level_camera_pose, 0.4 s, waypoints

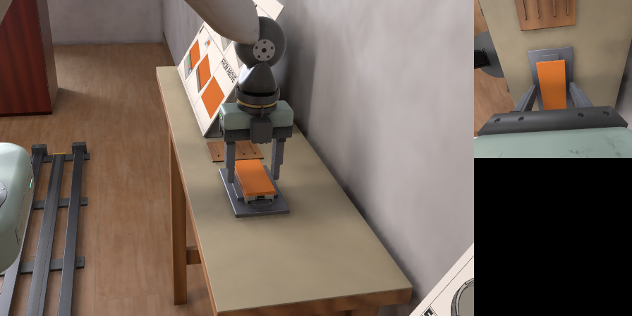R 45 452 787, 0 100 0, 98 0 21, 66. Camera 490, 2 47 88, 100 -4 0
R511613447500600500598500521066

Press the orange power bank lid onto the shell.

R507601446
